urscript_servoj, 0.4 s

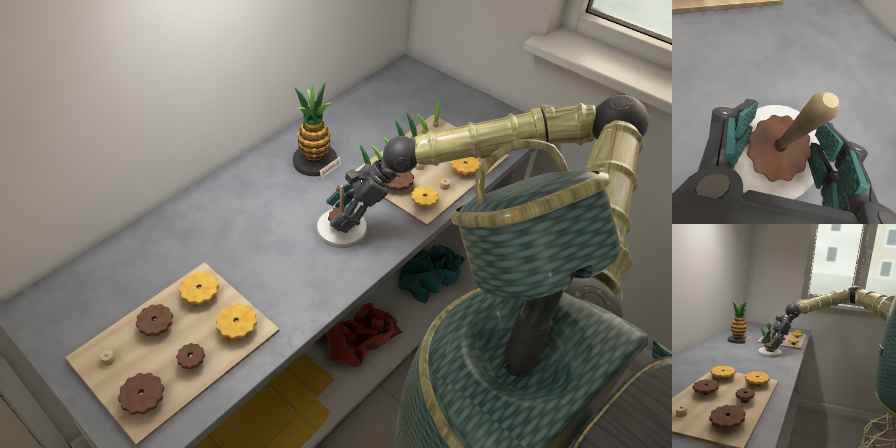R joints 109 68 60 119 -80 -36 -12, 702 -242 840, 35 54 -76, 82 -57 -3, 71. Torso joints 532. Base. Camera -132 499 1997, 51 -45 -73, -66 -75 -1
servoj([1.9059, 1.1891, 1.0395, 2.0731, -1.4040, -0.6295, -0.2040])
rq_move(94)
set_torso([0.532])
set_base([0.000, 0.000, 0.0000])

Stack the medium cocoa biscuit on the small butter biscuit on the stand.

servoj([1.9059, 1.1890, 1.0381, 2.0709, -1.4032, -0.6296, -0.2062])
rq_move(97)
set_base([0.000, 0.000, -0.0002])
